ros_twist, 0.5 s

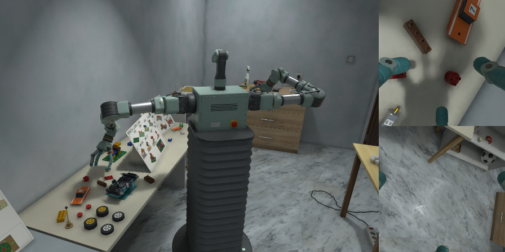R 346 -380 393, 51 30 -81, 70 -69 19, 142, tips 0 -82 147, 71 41 147, -71 41 147. L 108 692 96, -42 38 -83, -61 56 56, 88, tips 0 52 147, 45 -26 146, -45 -26 146. Base. Camera -1353 449 901, 91 -19 -37, -20 -98 2

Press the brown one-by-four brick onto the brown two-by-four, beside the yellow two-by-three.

right_twist: {linear: {x: 0.000, y: 0.000, z: 0.000}, angular: {x: 0.00, y: 0.00, z: 0.00}}
right_gripper: {position: 0.142}
right_thumb: {thumb_x: 0.000, thumb_y: 0.000, thumb_z: 0.000}
right_index: {index_x: 0.000, index_y: 0.000, index_z: 0.000}
right_middle: {middle_x: 0.000, middle_y: 0.000, middle_z: 0.000}
left_twist: {linear: {x: -0.104, y: -0.018, z: -0.043}, angular: {x: 0.00, y: 0.02, z: -0.01}}
left_gripper: {position: 0.088}
left_thumb: {thumb_x: 0.000, thumb_y: 0.000, thumb_z: 0.000}
left_index: {index_x: 0.000, index_y: 0.000, index_z: 0.000}
left_middle: {middle_x: 0.000, middle_y: 0.000, middle_z: 0.000}
cmd_vel: {linear: {x: 0.000, y: 0.000}, angular: {z: 0.000}}
